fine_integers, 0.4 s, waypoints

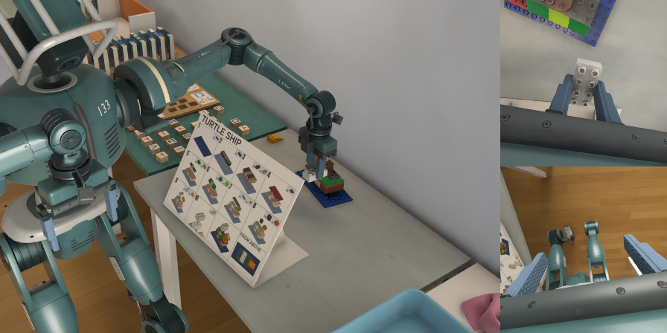R 330 -124 1112, 0 0 -100, 0 -100 0, 110. L 305 576 896, 1 0 -100, 98 -19 1, 31. Base. Camera 1105 -446 1795, -59 57 -57, 69 73 1
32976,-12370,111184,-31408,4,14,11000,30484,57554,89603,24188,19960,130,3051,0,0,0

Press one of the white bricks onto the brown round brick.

32987,-12357,111185,-31410,4,10,11000,28105,64652,90659,25359,18589,97,1727,0,-1,0
